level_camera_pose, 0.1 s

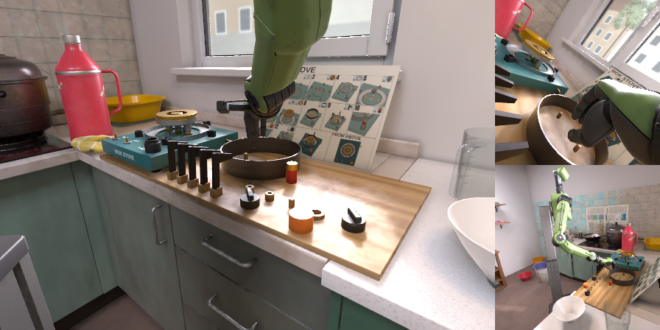R 9 184 675, -2 91 41, -8 -41 91, 18, tips 15 30 124, 21 63 125, 4 63 126, -13 64 122. Base. Camera 1097, -1 35 94, 100 2 0
R502546419498591541492459591018t500500500i500500500m500500500r500500500 B500500500

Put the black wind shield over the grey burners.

R507550415496591542492458591018
